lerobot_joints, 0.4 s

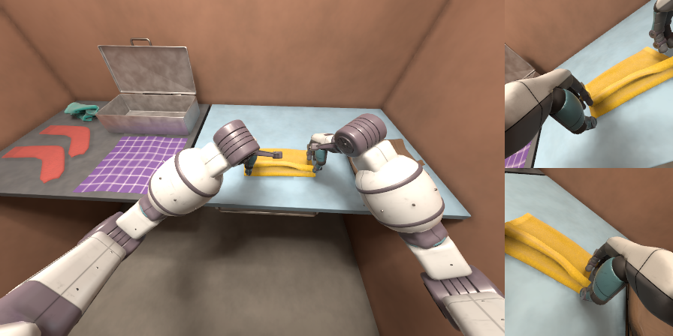R joints 51 36 -22 124 29 -95 34, 669 -212 926, 1 0 -100, 100 5 1, 43, tips 21 27 153, 30 90 154, 5 90 155. L joints 63 26 -45 127 15 -106 55, 632 37 935, 5 0 -100, -100 -3 -5, 28, tips 21 -34 153, 30 -82 154, 6 -83 155. Torso joints 452. Base. Head 3 49. Camera 208 4 1406, 66 3 -75, 5 -100 0
{"right_j1.pos": 51.2, "right_j2.pos": 36.4, "right_j3.pos": -22.0, "right_j4.pos": 124.0, "right_j5.pos": 29.1, "right_j6.pos": -94.5, "right_j7.pos": 33.6, "right_grip.pos": 36, "right_thumb_x.pos": 21.2, "right_thumb_y.pos": 26.6, "right_thumb_z.pos": 153.1, "right_index_x.pos": 29.7, "right_index_y.pos": 89.5, "right_index_z.pos": 154.4, "right_middle_x.pos": 5.4, "right_middle_y.pos": 89.7, "right_middle_z.pos": 154.8, "left_j1.pos": 62.7, "left_j2.pos": 25.9, "left_j3.pos": -45.5, "left_j4.pos": 127.2, "left_j5.pos": 15.3, "left_j6.pos": -106.3, "left_j7.pos": 54.7, "left_grip.pos": 24, "left_thumb_x.pos": 21.1, "left_thumb_y.pos": -33.5, "left_thumb_z.pos": 153.4, "left_index_x.pos": 30.1, "left_index_y.pos": -82.3, "left_index_z.pos": 154.3, "left_middle_x.pos": 5.8, "left_middle_y.pos": -82.5, "left_middle_z.pos": 154.5, "t1.pos": 452.2, "forward.pos": 0.0, "left.pos": 0.0, "turn_left.pos": 0.0, "pan.pos": 2.8, "tilt.pos": 48.8}

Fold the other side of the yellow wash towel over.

{"right_j1.pos": 48.9, "right_j2.pos": 36.2, "right_j3.pos": -22.7, "right_j4.pos": 122.5, "right_j5.pos": 26.9, "right_j6.pos": -91.3, "right_j7.pos": 33.6, "right_grip.pos": 42, "right_thumb_x.pos": 21.4, "right_thumb_y.pos": 23.5, "right_thumb_z.pos": 153.2, "right_index_x.pos": 29.8, "right_index_y.pos": 92.3, "right_index_z.pos": 154.4, "right_middle_x.pos": 5.5, "right_middle_y.pos": 92.8, "right_middle_z.pos": 154.8, "left_j1.pos": 62.6, "left_j2.pos": 25.9, "left_j3.pos": -45.4, "left_j4.pos": 127.2, "left_j5.pos": 15.3, "left_j6.pos": -106.2, "left_j7.pos": 54.7, "left_grip.pos": 24, "left_thumb_x.pos": 21.2, "left_thumb_y.pos": -33.2, "left_thumb_z.pos": 153.4, "left_index_x.pos": 30.1, "left_index_y.pos": -82.3, "left_index_z.pos": 154.2, "left_middle_x.pos": 5.9, "left_middle_y.pos": -82.4, "left_middle_z.pos": 154.5, "t1.pos": 452.1, "forward.pos": 0.0, "left.pos": -0.1, "turn_left.pos": 0.0, "pan.pos": 2.8, "tilt.pos": 48.8}
